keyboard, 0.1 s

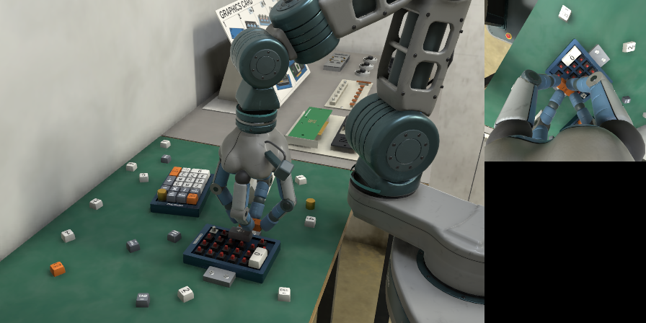R 21 465 707, -1 100 0, -92 -2 38, 30, tips 0 -24 157, 16 0 154, 0 25 157, -15 0 154. Base. Camera 530, 1 46 89, 100 -1 0

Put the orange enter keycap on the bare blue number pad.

> d4 f4 s2 x15
